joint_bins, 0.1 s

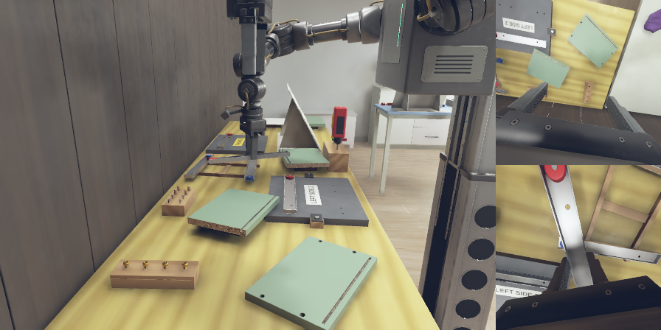R joints 84 15 -108 91 -71 -6 -42, 508 -119 90, 1 0 -100, 48 -88 1, 33. L joints -28 140 30 124 -56 30 159, 428 356 381, 0 0 -100, 0 100 0, 110. Torso joints 795. Base. Camera 335 978 396, 16 -94 -30, -99 -17 0

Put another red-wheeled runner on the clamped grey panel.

127 125 128 138 126 124 166 55 128 128 128 128 128 128 128 255 128 128 128 128
